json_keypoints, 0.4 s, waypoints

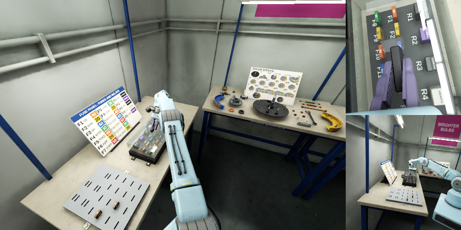R 618 -237 119, -32 66 -68, 90 44 0, 13. Base. Head -41 36. Camera 7 127 716, 61 -53 -58, -65 -76 0
{"arm": {"points": [656.2, -316.6, 200.2, 603.0, -244.6, 118.5, 632.8, -230.1, 118.7]}, "base": [0.0, 0.0, 0.000], "head": [-0.711, 0.625]}

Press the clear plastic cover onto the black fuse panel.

{"arm": {"points": [655.1, -315.7, 185.5, 607.4, -241.0, 103.9, 626.2, -231.8, 104.0]}, "base": [0.1, -0.2, 0.001]}
